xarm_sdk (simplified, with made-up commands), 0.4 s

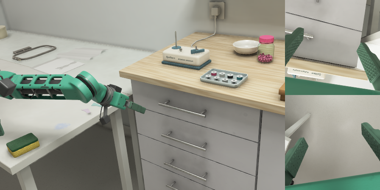R 403 17 1021, 0 2 -100, 74 -67 -2, 104. L 285 549 826, 0 76 -64, -100 1 0, 104. Camera 996 -163 1352, -60 67 -44, 77 63 -10
right.set_servo_cartesian([402.6, 17.5, 1020.8, -179.1, -0.9, 47.9])
right.set_gripper_position(850)
left.set_servo_cartesian([285.4, 549.5, 825.8, 179.8, 49.9, -90.5])
left.set_gripper_position(846)

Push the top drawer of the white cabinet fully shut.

finish()
